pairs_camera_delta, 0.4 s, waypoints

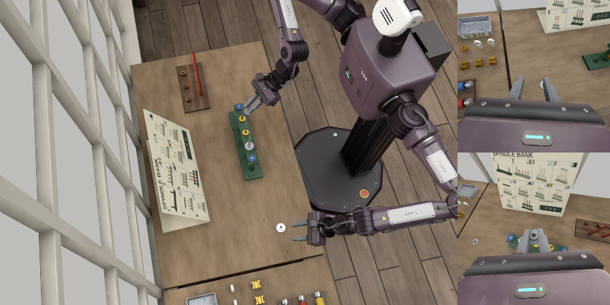R 75 -163 1631, -60 60 52, -49 -80 36, 15. L 237 286 1594, -69 23 69, 9 -91 39, 39. Base. Camera 1744, -2 -40 -92

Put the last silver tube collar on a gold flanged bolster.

R: position x=+0 y=+0 z=+0 rotation rx=+0.1 ry=+0.0 rz=+0.0 grip=-15 | L: position x=+0 y=+0 z=+0 | base forward=-27 left=-3 turn_left=-6.4
